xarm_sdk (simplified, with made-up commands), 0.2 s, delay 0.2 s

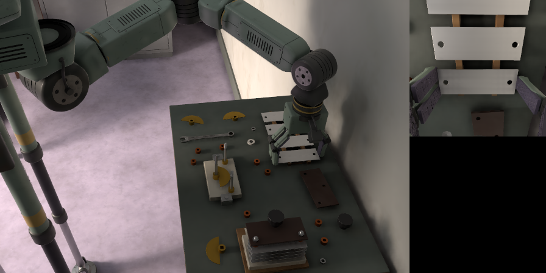R 722 -224 795, 0 0 -100, 97 -25 0, 104. Base. Camera 260 -808 1528, 26 68 -69, 93 -36 -1
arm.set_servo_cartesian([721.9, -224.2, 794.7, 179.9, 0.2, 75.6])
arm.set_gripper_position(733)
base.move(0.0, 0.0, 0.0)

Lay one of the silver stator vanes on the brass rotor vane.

arm.set_servo_cartesian([714.2, -224.4, 811.2, 180.1, 0.2, 79.3])
arm.set_gripper_position(704)
base.move(-0.2, 0.0, 0.0)
